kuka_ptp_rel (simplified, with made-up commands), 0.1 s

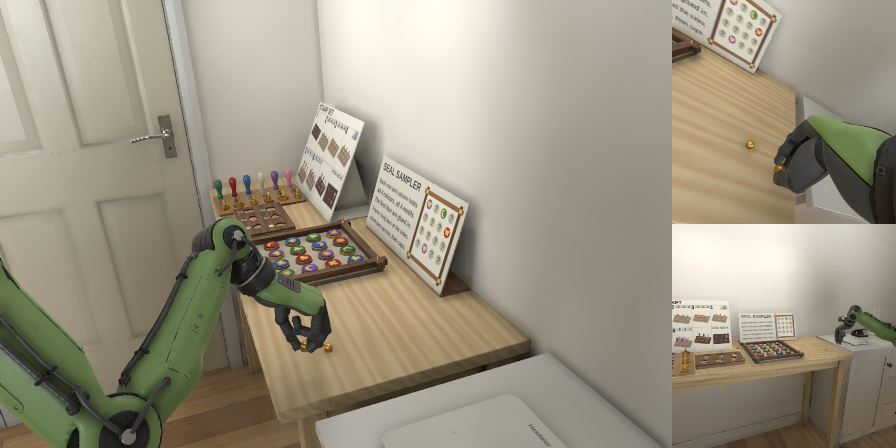R joints 7 30 117 -101 56, 462 -363 65, 0 0 -100, 60 -80 0, 7, tips 15 34 125, 24 57 125, 6 57 126, -10 40 59. Torso joints 688. Base. Camera -78 -804 561, 77 51 -39, 53 -85 -7

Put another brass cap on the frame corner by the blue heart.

PTP_REL {A1 2.91, A2 -1.75, A3 -3.46, A4 2.33, A5 -4.46}
GRIP(0.0)
